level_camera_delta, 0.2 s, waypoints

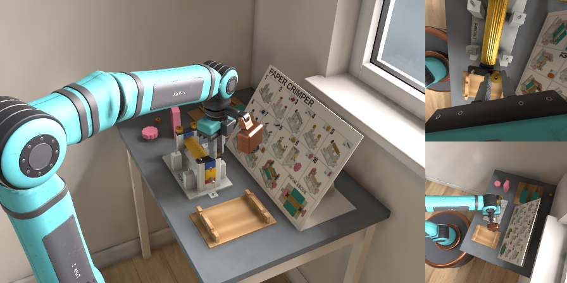R 8 767 986, 0 100 1, 63 0 78, 22. Camera 903, 0 60 80, 100 0 0

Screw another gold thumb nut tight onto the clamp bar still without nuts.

R500500500500566500479
